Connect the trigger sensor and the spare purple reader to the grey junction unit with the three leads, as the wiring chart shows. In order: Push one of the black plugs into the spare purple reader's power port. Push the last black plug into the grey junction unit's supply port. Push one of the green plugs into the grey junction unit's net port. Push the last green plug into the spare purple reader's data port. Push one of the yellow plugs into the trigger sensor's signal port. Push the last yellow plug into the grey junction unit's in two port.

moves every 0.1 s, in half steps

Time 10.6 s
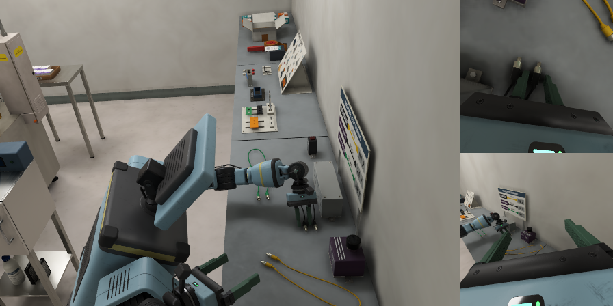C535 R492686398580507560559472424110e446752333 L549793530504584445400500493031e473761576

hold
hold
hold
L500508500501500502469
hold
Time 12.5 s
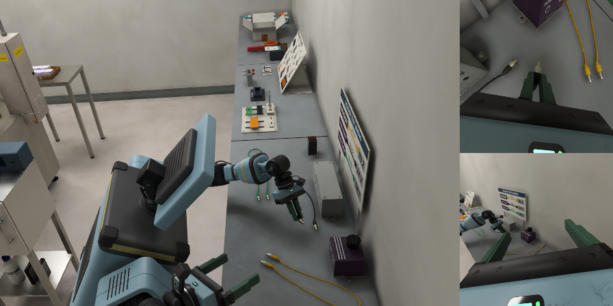C535 R491686398580507560559472424110e446752333 L542778523530583454417500445013e465763585

L504492422501446502500
L510498414498446501500
L512502412498446501500
L512502414500446500500e541512421
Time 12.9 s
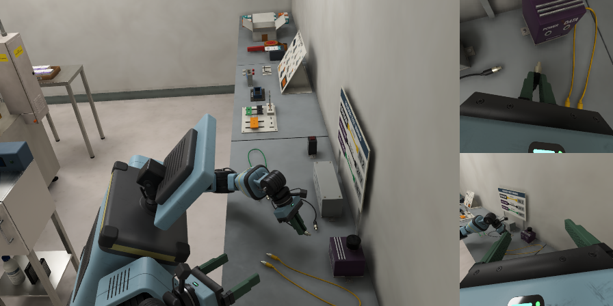C535 R492686398580507560559472424110e446752333 L544777505546584469445500417013e471765575

L512502412500446500500
L513506416500448500500
L519512439500452500500
L522520465500458500500e522490444
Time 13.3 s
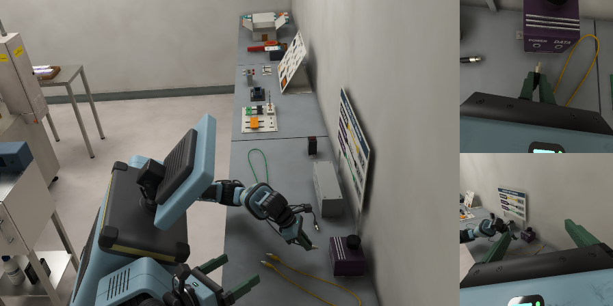C535 R492686397580507560559472424110e446752333 L547779489554584488478500402013e479766556

L525524487500466500500e517482471
L526524497500474500500e513478486
L523516500498484501500e509480495
L517508502e506484500
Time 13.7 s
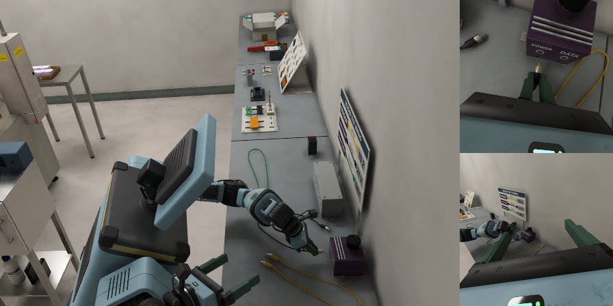C535 R492686397580507560559472424110e446752333 L552783488555584497495500400013e482762552

L509502502500498500500e504490501
L502502501
hold
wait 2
L504498501500502500500
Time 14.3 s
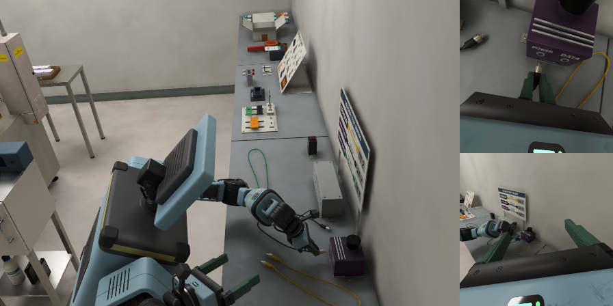C535 R492686398580507560559472424110e446752333 L553784488555584497495500400013e483760552

L509498502
L513498503500502500500
L515498500
L516498498
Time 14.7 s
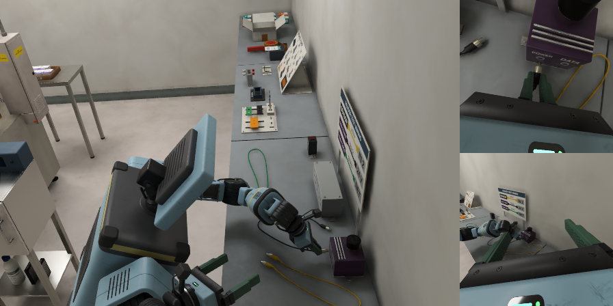C535 R492686398580507560559472424110e446752333 L555783489555584497494500400013e483759551

L514500498
L513500501
L513500501
hold
